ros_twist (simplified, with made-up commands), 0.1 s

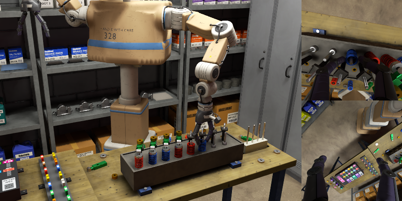R 311 -355 1362, 0 0 -100, 0 100 0, 126, tips 0 -74 146, 0 74 147. L 367 449 948, 0 0 -100, 78 -63 0, 32, tips 0 25 146, 0 -24 146. Base. Camera 1574 528 1582, -91 -23 -35, -25 97 0

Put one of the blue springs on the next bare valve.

right_twist: {linear: {x: 0.000, y: 0.000, z: 0.000}, angular: {x: 0.00, y: 0.00, z: 0.00}}
right_gripper: {position: 0.126}
right_thumb: {thumb_x: 0.000, thumb_y: 0.000, thumb_z: 0.000}
right_index: {index_x: 0.000, index_y: 0.000, index_z: 0.000}
left_twist: {linear: {x: -0.002, y: 0.006, z: -0.004}, angular: {x: 0.00, y: 0.00, z: 0.00}}
left_gripper: {position: 0.044}
left_thumb: {thumb_x: 0.000, thumb_y: 0.009, thumb_z: 0.000}
left_index: {index_x: 0.000, index_y: -0.011, index_z: -0.001}
cmd_vel: {linear: {x: 0.000, y: 0.000}, angular: {z: 0.00}}
